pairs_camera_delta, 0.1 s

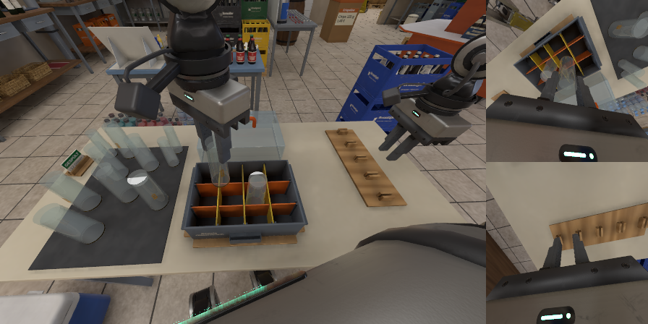R 359 -27 397, 0 63 77, -4 -77 63, 22. L -48 -22 284, -1 63 77, -74 -52 43, 33. Base. Head -19 50. Camera 460, 0 -64 -77

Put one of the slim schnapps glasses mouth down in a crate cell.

R: position x=+0 y=+0 z=+0 rotation rx=+0.0 ry=+0.0 rz=+0.0 | L: position x=+46 y=+13 z=-22 rotation rx=+0.0 ry=-1.6 rz=-1.9 grip=-11
